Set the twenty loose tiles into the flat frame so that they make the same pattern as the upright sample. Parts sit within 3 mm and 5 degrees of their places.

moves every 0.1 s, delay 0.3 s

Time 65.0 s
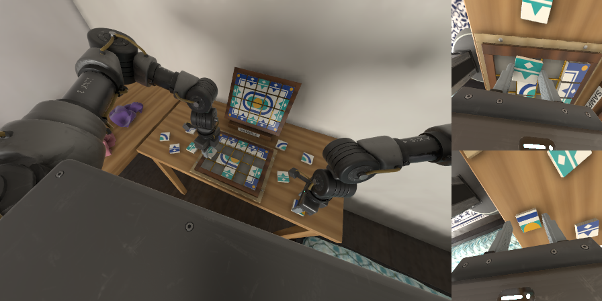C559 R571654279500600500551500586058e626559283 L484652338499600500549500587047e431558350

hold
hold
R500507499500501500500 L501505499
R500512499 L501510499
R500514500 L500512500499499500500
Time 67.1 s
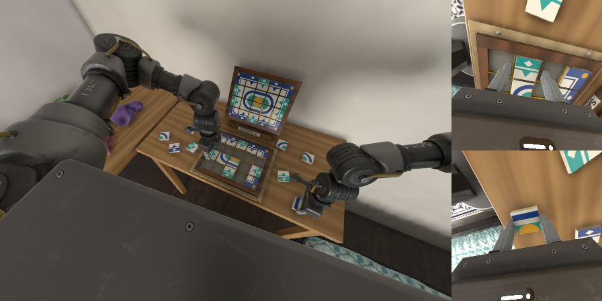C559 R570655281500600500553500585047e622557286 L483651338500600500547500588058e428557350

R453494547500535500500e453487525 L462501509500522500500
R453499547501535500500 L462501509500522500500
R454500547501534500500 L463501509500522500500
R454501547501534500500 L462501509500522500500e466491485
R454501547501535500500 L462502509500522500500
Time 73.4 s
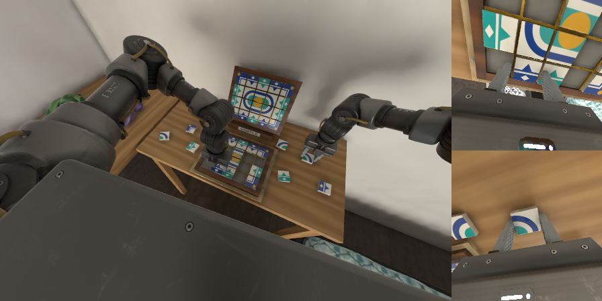C559 R598660334500600500588500453047e621561287 L492655320500600500590500457058e447561350

R499494500 L499494501
R496487499500502500500 L498487502e497480501
R485481498500509500500 L493484506e491476501
R472480495500516500500 L488485510500501500500
R456481492500524500500 L481491516500502500500
R445486489500530500500e484492512 L477498521499502500500e481491501
R439490489500534500500e475489517 L474501524500502500500e462491498
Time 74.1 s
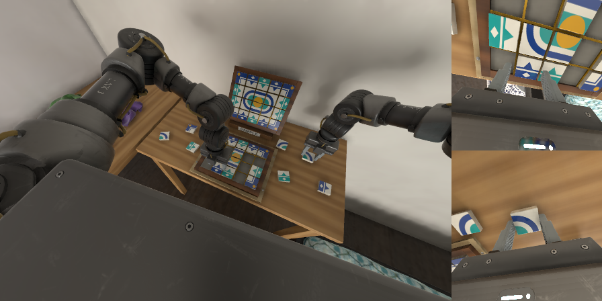C559 R594655334500600500584500446047e620558287 L490651321500600500590500457058e443556350

R439495490500534500500e469489520 L475501525500502499500
R439498490500534500500e464489521 L475500524500502499500
R439500488499535500500e461495520 L475501523500502500500
R440501488499535501500 L475501524500502500500
R440501489500535501500e458496517 L475502524500502500500
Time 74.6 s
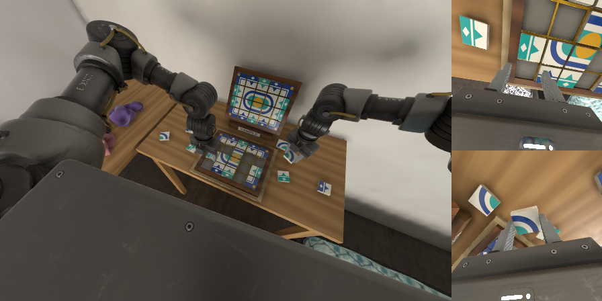C559 R567649329501600500545500411047e608555295 L479649332500600500589500453058e426553349

R440502489500534500500e454496517 L475506523500502500500
R441501490500533500500e452493515 L475510523500502500500
R448505490500529500500e456496511 L478513520
R460508493500524500500e464498508 L483512516501501500500
R475511495500516501500 L490511510
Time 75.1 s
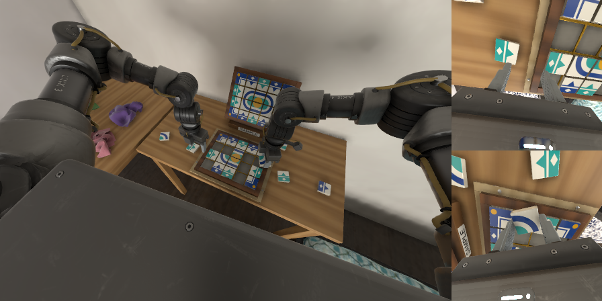C559 R537649323500600500487500401047e585556304 L466650344500600500587500450058e412553346

R486509497500509501500 L495508506
R494506499 L498505503
R498503499500501500500
hold
hold
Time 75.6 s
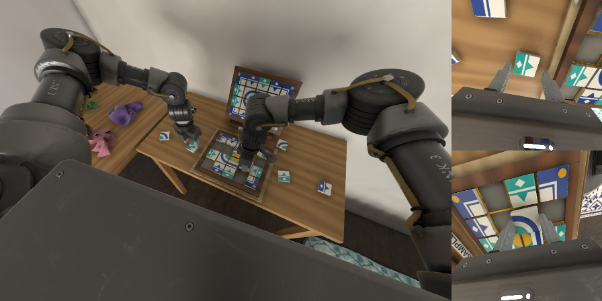C559 R522652320500600500458500409047e574559306 L460654350500600500586500449058e408556345

hold
hold
hold
L501501499
hold
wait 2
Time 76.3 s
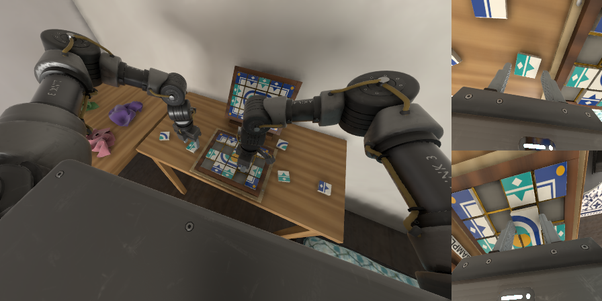C559 R521652320500600500458500409047e574559306 L460655350500600500586500449058e408556345

R500505501 L501507500
R499510501500501500500 L500512501499500500500
R499512501 L500514500
R500510501 L500512501
R500507500 L501509500
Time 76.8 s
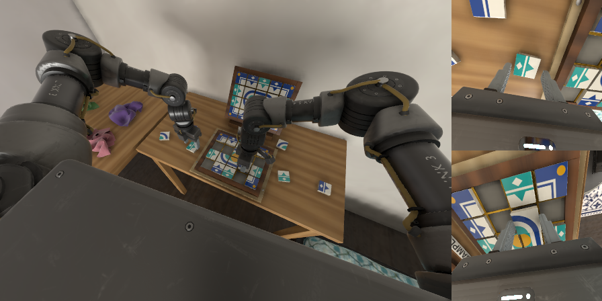C559 R521654321500600500457500410047e574560306 L460657350500600500586500449058e409557345

R500505499501500500511 L500506500500500500483
hold
R500502500500500500500
L500501500
R500499500 L500500500
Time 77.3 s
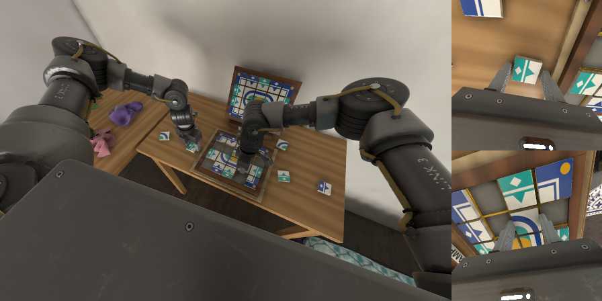C559 R521657321500600500457500410058e574562306 L460660350500600499586500449048e409559345

R502494500 L501494500
R505487499500499500500 L504487500
R516482496500496500500 L512481499
R529482493500493500500 L522480499500499500500
R547487490500490500500 L534481499500497501500e530481509
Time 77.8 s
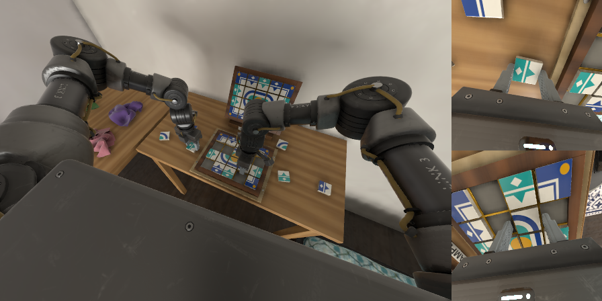C559 R522654320500600500457500410058e575560306 L461658350500600499586500449047e409558345

R559496488499487500500 L543485499500496501500e540485510
R565505487499486500500e557488481 L547490500500496501500e542488510
R563510486500486500500e555492478 L546495500500496500500e542494507
R554512488500488500500e547495478 L540502500500497499500e537498505
R542512490500491500500 L531509499500498499500e528503503
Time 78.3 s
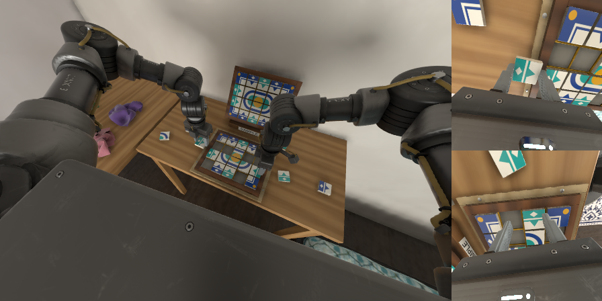C559 R544649316500600500474500403058e596554301 L476649350499600500588500453047e423552349

R528511494500494500500 L520511499e520502501
R516509496500496500500 L511509500501499500500e511502501
R507506498 L504505501e503499501
Le500496501
hold
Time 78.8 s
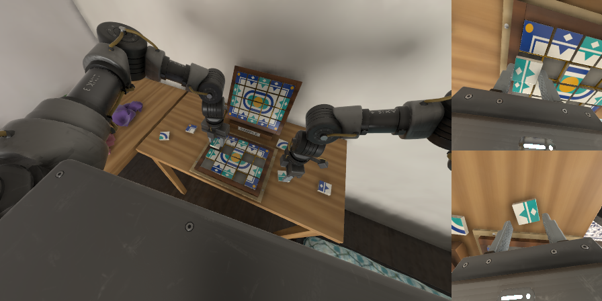C559 R563653311499600500489500401058e613555292 L491651349500600500590500456047e437554350

hold
hold
hold
R499506500 L500506499
R499512500 L499510499
R500515500 L499512499
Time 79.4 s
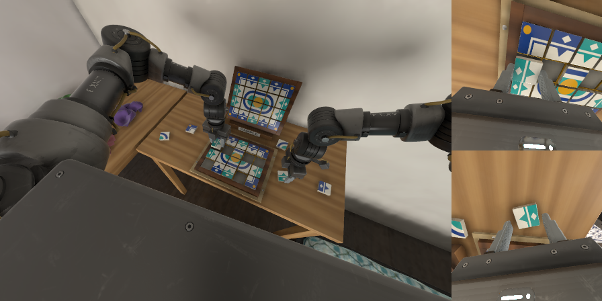C559 R564655311500600500489500401058e613556292 L491652350500600500590500457047e438556350

R500512501500500499500 L500510501
R500508501 L500508500
R499506500500500500483 L500505500500500499511
hold
hold
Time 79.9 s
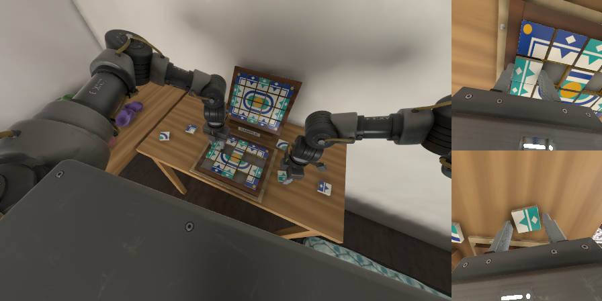C559 R564659311500600500489500401058e612560293 L491656349500600500590500457047e438559350

hold
R501500501 L500500500
R500493501500499500500 L499494501
R498486501500497500500 L497487503500499500500
R492481504500490500500 L490482508
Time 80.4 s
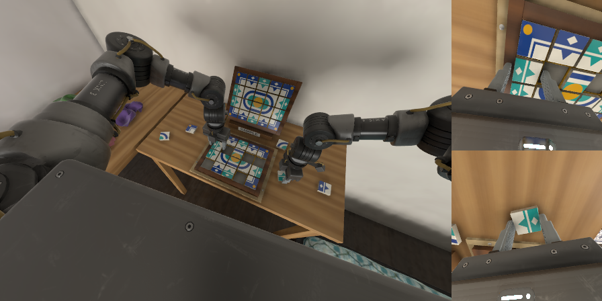C559 R564660311500600500489500401047e612560293 L491657349500600500590500457058e438559350

R486481507500481500500 L481481515500498500500
R479482513500471500500 L470487525500498500500
R474485516500464500500 L462495531500497500500
R470490519500460500500e468479514 L458500535499497500500e468490495
R470495519500459500500 L457501536500497500500e470490494
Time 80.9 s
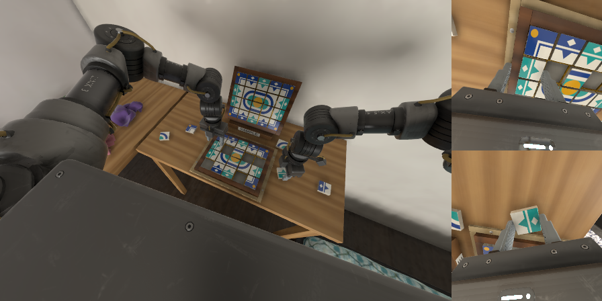C559 R560653313500600500507500400047e608554295 L486649354500600500591500458058e430554350

R471498518500459500500 L458504535500497500500
R472501517500460500500 L459508533500496500500
R476505515501466500500 L465511529
R481509512501473500500 L472512523501498501500
R488511508500482500500 L482511516
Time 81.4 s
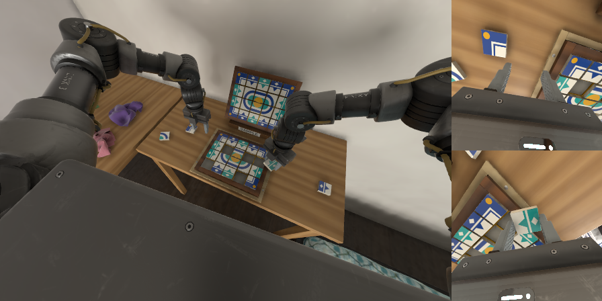C559 R546648322500600500569500428047e592548302 L466649371501600499593499463058e416552347

R493509504500490500500 L491509508500499500500
R497506502500495500500 L496505503
hold
hold
hold
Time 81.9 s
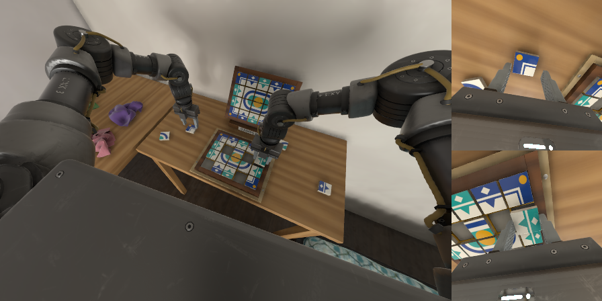C559 R539652327501600500590499456047e584550304 L455654380500600499594499466058e414555347

hold
hold
R500505499500500501500 L500507500501500500500
R500510499 L500512500
R500512500 L500515500
R500510501 L501512500
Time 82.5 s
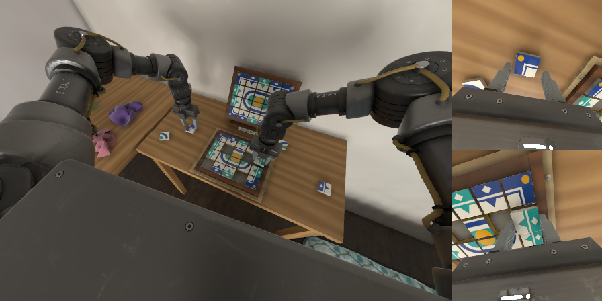C559 R539653327500600500590500457047e584550304 L455655380500600500594499466058e414556347

R500507500 L500509500
R500505499500500500511 L500506500500500501483
hold
hold
hold
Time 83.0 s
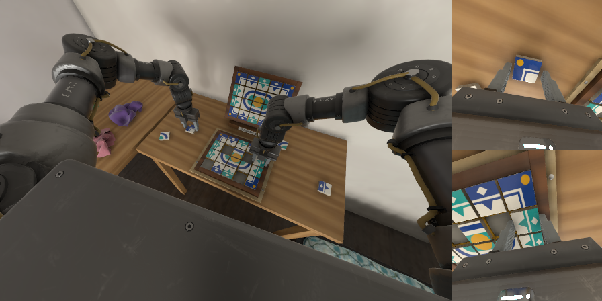C559 R539657327500600500590500457047e584554304 L455660380500600500594500466058e415559347

hold
hold
R500500500 L500500500
R502494500 L500494499500498500500
R505486500 L502486495500496500500
R516481500e515476495 L507481484500488500500
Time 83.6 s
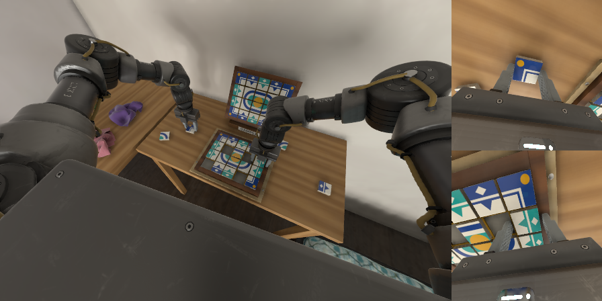C559 R539657327500600500590500457058e584554304 L455660380499600500594500466047e415559347

R529481500500501500500e526474491 L514479471500478500500
R543488504500502500500e533479488 L522482456500466500500e490489498
R549495510500502500500 L527486445500457500500e496493499
R548499519500502500500 L530491438499452500500e503498502
R541501525500502500500 L530496436499451500500e513502504
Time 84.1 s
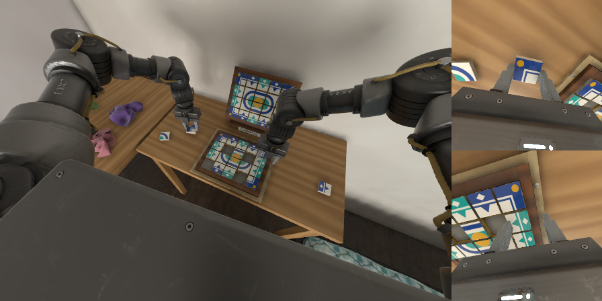C559 R549649327500600500590500456058e593546302 L460651370500600501600500494047e412555346

R531504533500502500500e507496497 L529500438499452500500e522503506
R524508538500502500500e492505504 L527502440499453500500e530503509
R515511540500502500500 L524505448499459500500e534497508
R509511536 L520508457499466500500e534495507
R503510527501501499500e484515507 L514509470499477500500e528497505
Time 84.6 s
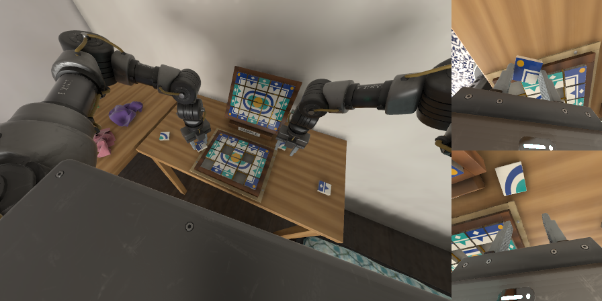C559 R568650341499600500588500453058e599547299 L474648339500600501573500569047e419557348

R501509516501501499500 L508509482499486500500e516500502
R500507506 L503506492
R500503502
hold
hold
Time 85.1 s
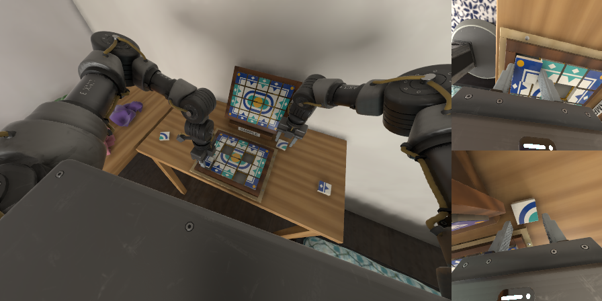C559 R571654352500600500587500451058e592555302 L480652325500600500543500590047e431559350

hold
R500507500 L500505500
R500513500 L500509500
R500515499 L500511500
R500512500 L501509500
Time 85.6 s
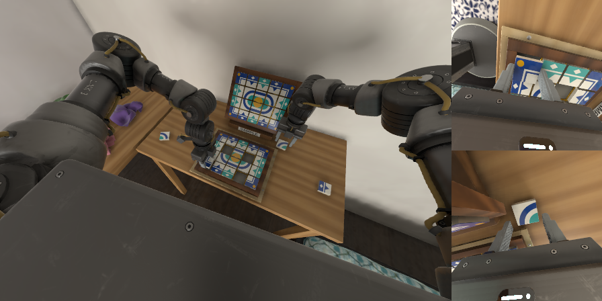C559 R571654352500600500587500451058e592555302 L480652326500600500543500590047e431559350

R500509500 L501506500
R500506500500499500483 L500504500501500500511
L500502500
hold
hold
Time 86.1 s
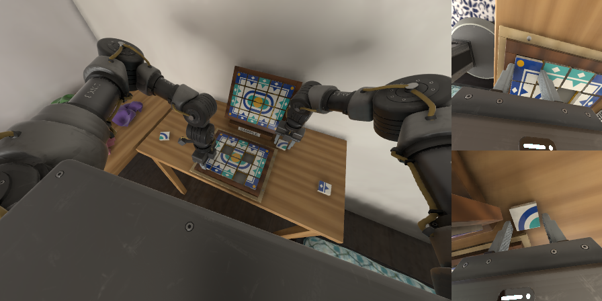C559 R571659352500600500588500452058e591559303 L480655326500600500543500590047e431562350

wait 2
R500500500 L500500500
R499494499500501500500 L499494501
R497487497500504500500 L496487503500502500500
R490481489500510500500 L487484510500507499500
R483480479500518500500 L475485518500513500500
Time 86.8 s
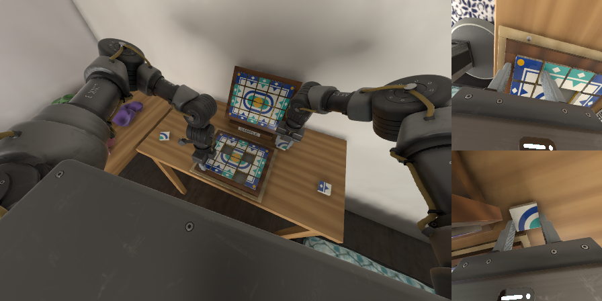C559 R571659352500600500588500452047e591558303 L480655325500600500543500590058e431561350

R472481470500529500500 L460491528500520500500
R465485466500536500500 L450497535500525500500
R460492467499540500500 L445501539500528500500e438489479
R458497472499541500500 L444501540500529500500e445487477
R457500479499541500500e481501508 L445501540500529500500
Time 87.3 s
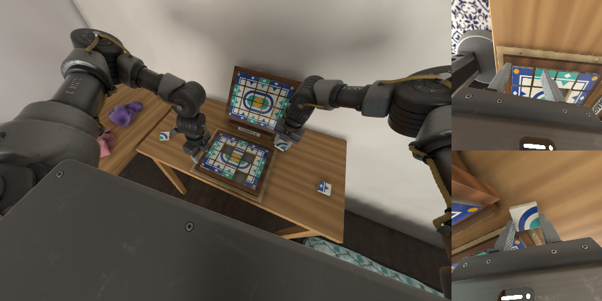C559 R562650343500600501569501428047e596553301 L468649334500600500561500579058e412556346

R457502485500541500500e473496509 L445502540500529500500
R456502492500542500500e467494510 L444505540500529500500
R457502497500540500500e465495509 L446508539501528500500
R461504502500535501500e467498507 L452511534501525500500
R469507504500527501500 L463511527501520500500
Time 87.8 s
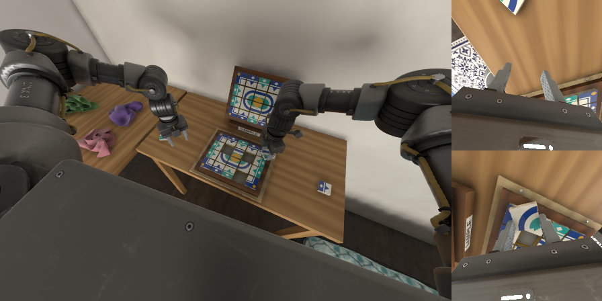C559 R542649332501600500507500400047e587556304 L441649354500600500591500542058e389553336

R480509504500518501500 L476510518501513501500
R490509503500510500500 L488508510501507501500
R496506501500505500500 L496506504
L499503501500501500500
R500500500
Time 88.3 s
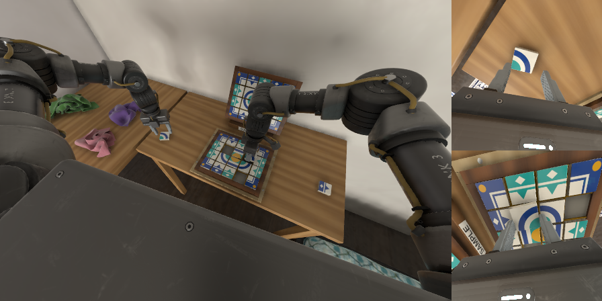C559 R526651333500600500460500408047e574559306 L422653368500600500600500509058e384554332

hold
hold
hold
R500505501 L500507499
R500508501 L500512499
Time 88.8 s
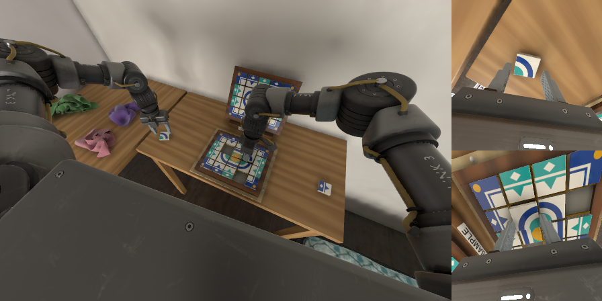C559 R525652333500600500457500410047e574559306 L421654368500600500600500507058e384554332

R499510501 L500515499
R500508501 L501512500
R500506500 L501509500
R500504499500500500511 L500505500500501500483
L500503500
hold
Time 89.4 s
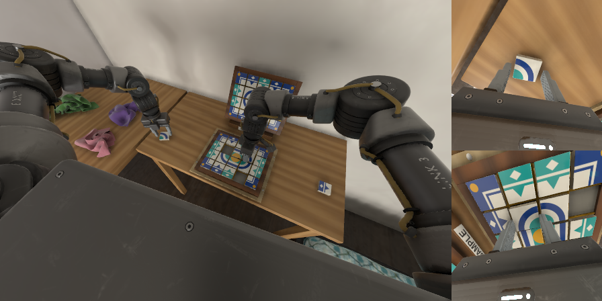C559 R525655334500600500457500410047e573562306 L422659368500600500600500507058e385557333

hold
R500500500 L500501500
R502494500 L502495499500499500500
R505487498 L505487498500498500500
R516484493 L516481495500494500500
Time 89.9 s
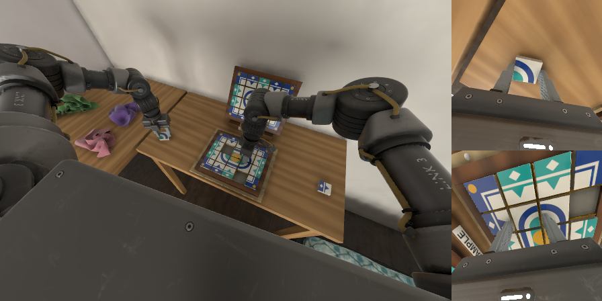C559 R525655333500600500457500410058e573562306 L421660368500600500600500507047e385557333

R529485487e532475496 L530479492500489500500
R546491481e546473491 L547481487500483501500
R557498475e556480485 L559484484500479501500
R564502472e563487480 L565491481500477500500e538493521
R564501472 L566496481500476500500
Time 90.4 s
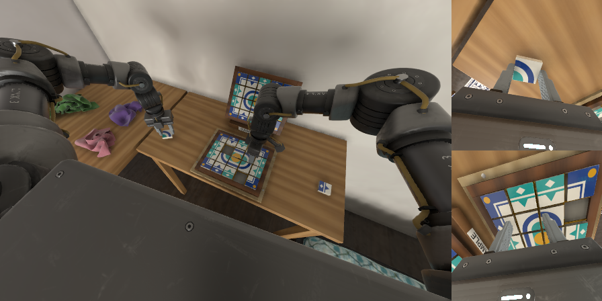C559 R536649329500600500457501410058e585555304 L432652365500600500598500521047e389554335

R564500472 L565499481500475500500
R563503470 L565502480499475500500
R563501472500501500500 L565501482500476499500
R563501472 L565501481500476499500
R563504472 L565501481500476500500
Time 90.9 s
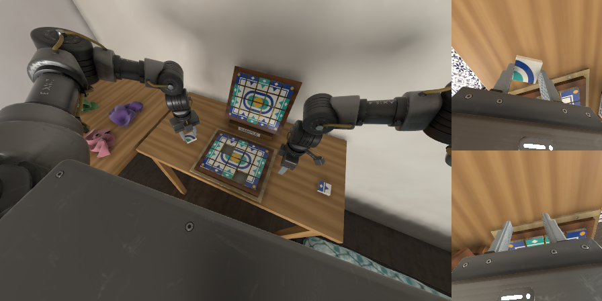C559 R567649315500600500457500410058e615552291 L464649355499600500581500558047e411555346

R561508472 L563501481499476500500
R553511476 L555504484500479500500e558488504
R543512481 L544508488500484499500e546488501
R527510488 L528508493500490499500
R515509493 L514509495500494499500
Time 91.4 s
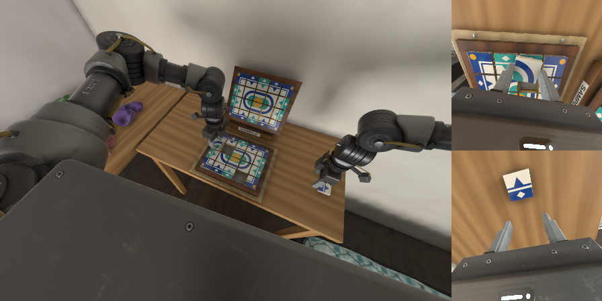C559 R597651301500600500456500410058e638553269 L495649346499600500552501585047e440558350

R505505498 L505505499
L501503500500499500500
hold
R500501500500501500500
hold
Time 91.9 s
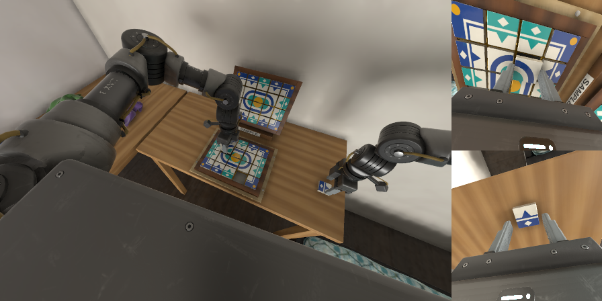C559 R605654297500600500456500410058e643555262 L503652344500600500543500590047e449558350

hold
hold
hold
L499501500
hold
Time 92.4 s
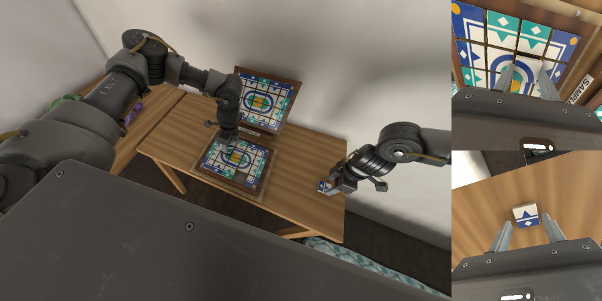C559 R605654297500600500456500410058e643555262 L503652344500600500543500590047e449558350

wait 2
R500507500 L500505500
R500512501500499500500 L501509500
R500515501 L501510500
R500512501 L501508500
R500509499 L500506500
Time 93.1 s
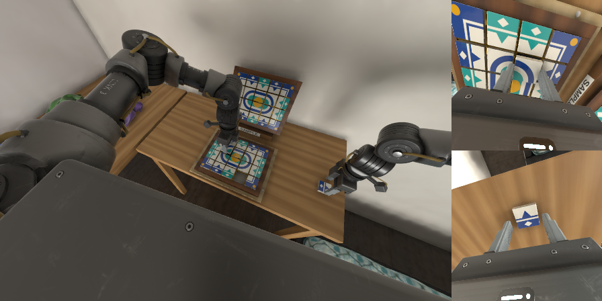C559 R605656298500600500456500410058e643556263 L503653344500600500543500590047e449559350

R500505500500500500483 L500504500500500500511
R500503500
hold
hold
R500501500 L500500500
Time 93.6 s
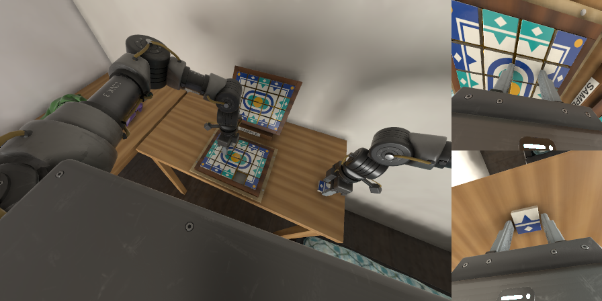C559 R605659298500600500456500410047e642559263 L503655344500600500543500590058e450560350

R498495500 L499494500
R495487500500498500500 L497487501
R485481502500492500500 L489484502
R472479503500485500500e488479517 L480485504500500500540
R456482505500478500500e477479530 L469491507500500500540
R445485507500473499500 L462496510500500500540
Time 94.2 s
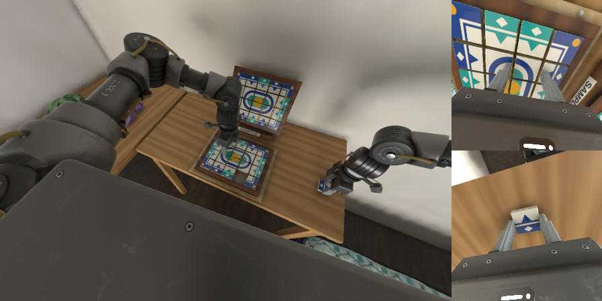C559 R603656298500600500458500409047e642556264 L502652344500600500543500590058e447557350

R439492507499469499500 L458497511500500500538
R439496508499469500500 L458491511
R439500506500469501500 L458486511e455481494
R439501506500469501500 L459483510e458479491
R439501507500469500500 L459483510e458480489
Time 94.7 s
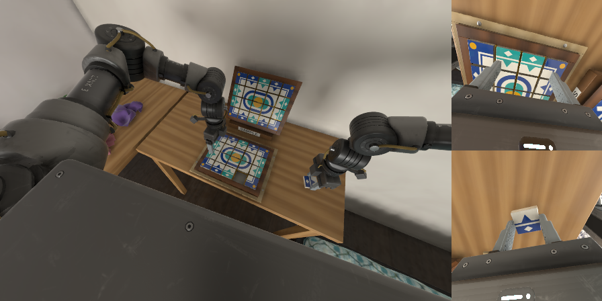C559 R580649301501600500500500400047e626551283 L486648348500600500543500590108e429554350

R438502507500469500500 L458484510e458483487
R439499508501469501500 L458482511
R439501506500469501500e443492522 L458483510
R440501506500469500500 L459483510e464479482
R441501507500471500500 L461483510e467477481
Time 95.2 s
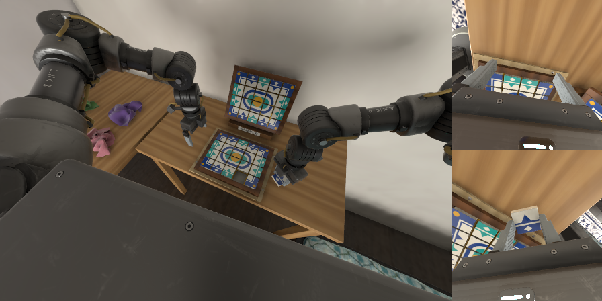C559 R549648304501600500551500414047e599552299 L465639354500600500543500590110e408546344

R449504506501475501500 L465486509e473483483
R459507505501479501500 L472488507e479489486
R475509503500486500500 L483493504
R486509502500492500500 L491496503500500500500
R494506501
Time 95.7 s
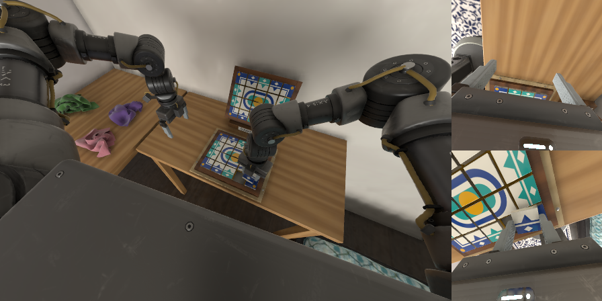C559 R522649308500600500586500448047e573552306 L446630359500600500543500590110e394540337

R498503500
hold
hold
hold
hold
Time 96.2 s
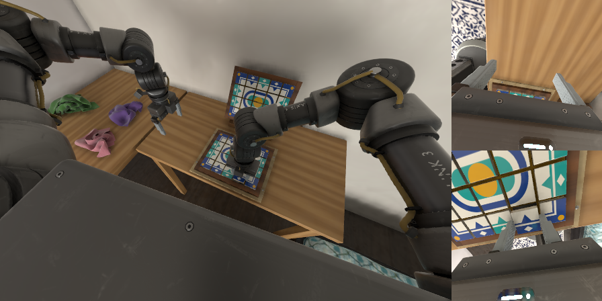C559 R516652308500600500590500457047e568554307 L442629360500600500543500590110e391540335

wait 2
R500505500
R500508500500499500500
R500510500 L501501500
R501508500
R501506500
R500504500500500500511
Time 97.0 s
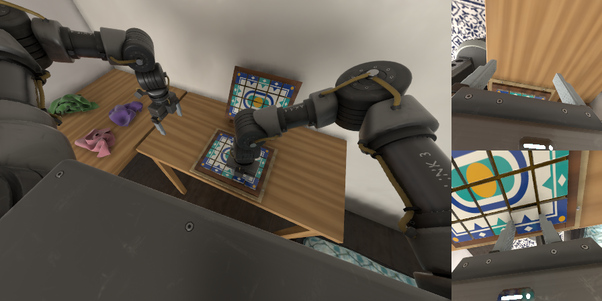C559 R516654309500600500591500458047e568555307 L442629360500600500543500590110e391540335

hold
hold
hold
R501500500
R502494500
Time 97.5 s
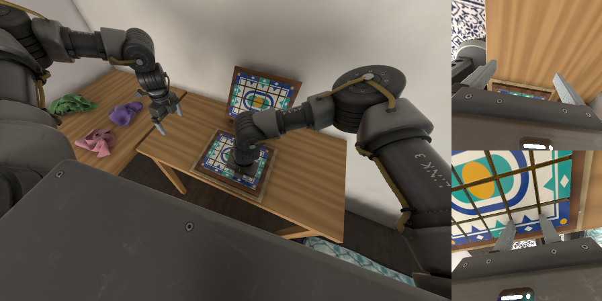C559 R516655309500600500591500458058e568557307 L442629360500600500543500590110e391540335

R505487499
R514484497
R527485494500500500540
R542489492500500500540
R553492489500500500540
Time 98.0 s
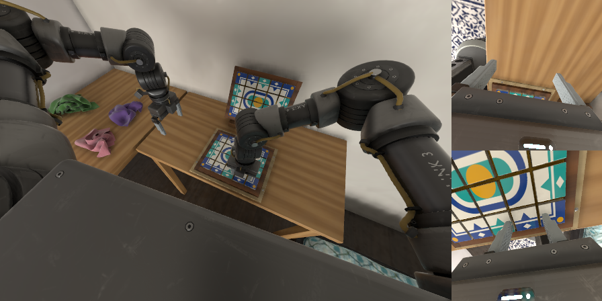C559 R518651308500600500591500458058e571553307 L442629360500600500543500590110e391540335

R558488488499500500539
R559481488e559472479
R559476488e558467474
R558476488500500500500e557468469
R558476488
